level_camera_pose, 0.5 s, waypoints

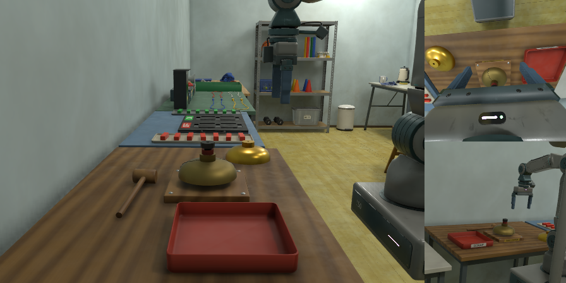R 162 95 876, 0 100 0, 0 0 -100, 110. Camera 338, 0 23 97, 100 0 0
R541524469500600500500500400110

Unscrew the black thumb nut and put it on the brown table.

R535524470499600500490500400098
